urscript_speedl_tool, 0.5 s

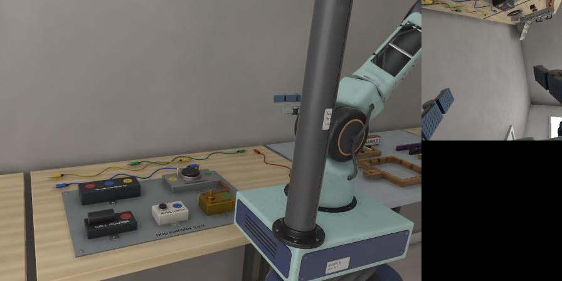R 221 238 1114, -100 7 1, -1 3 -100, 138. Base. Camera 524, 2 31 95, 100 -6 0

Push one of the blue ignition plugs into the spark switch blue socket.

speedl(in_tool([0.000, 0.000, 0.000, 0.00, 0.00, 0.00]), a=5)
rq_move(0)
set_base([0.026, 0.084, 0.105])
